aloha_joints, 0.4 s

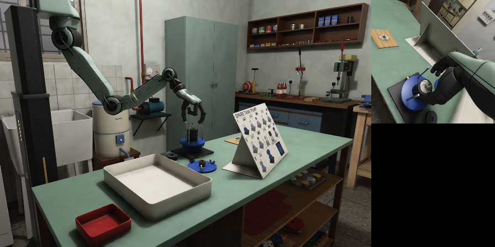R joints 44 28 96 -12 -89 17, 528 -474 188, 0 0 -100, 42 -91 0, 69, tips 19 12 149, 30 100 150, 8 101 150, -13 48 80. Torso joints 682. Base. Camera -359 -1410 457, 65 73 -22, 75 -67 0
[0.775, 0.495, 1.676, -0.214, -1.560, 0.298, 0.60, 0.019, 0.012, 0.149, 0.030, 0.100, 0.150, 0.008, 0.101, 0.150, -0.013, 0.048, 0.080, 0.682, 0.000, 0.000, 0.000]

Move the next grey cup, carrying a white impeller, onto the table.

[0.774, 0.443, 1.609, -0.216, -1.440, 0.326, 0.61, 0.020, 0.012, 0.149, 0.030, 0.100, 0.150, 0.008, 0.101, 0.150, -0.013, 0.049, 0.079, 0.682, 0.000, 0.000, -0.001]
